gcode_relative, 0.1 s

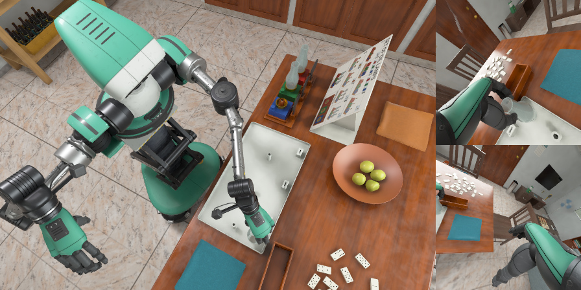R 397 -418 435, -1 0 -100, 94 -34 0, 96, tips 15 -12 123, 21 106 124, 4 106 125, -13 107 122, -28 104 102. L 683 -114 140, 0 1 -100, -94 33 0, 27, tips 14 -22 125, 24 -65 126, 6 -64 125, -10 -40 63, -21 -39 57. Base. Camera 755 -260 1092, -36 31 -88, 78 62 -10

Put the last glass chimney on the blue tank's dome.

T2 G91 G1 X0.1 Y0.1 Z2.2 A0.0 B0.0 C0.0 S12.9
T2 M100 (ring) 0.1 0.1 -1.6
